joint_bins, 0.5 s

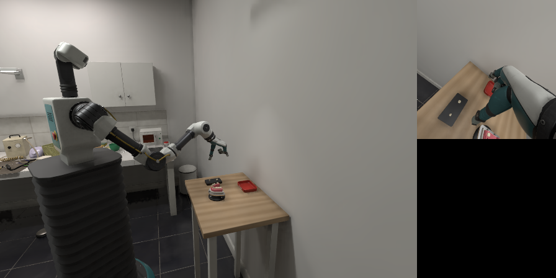R joints 36 19 82 5 -82 21, 599 -404 1038, 5 2 -100, 90 -43 3, 72, tips 15 -12 123, 16 105 124, 6 43 74, -10 40 66, -21 39 60. Torso joints 441. Base. Camera -279 -1104 1441, 72 64 -25, 66 -75 -2

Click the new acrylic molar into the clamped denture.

130 118 124 120 130 114 190 128 128 128 128 128 128 128 128 128 128 128 128 128 128 128 128 128 128 128
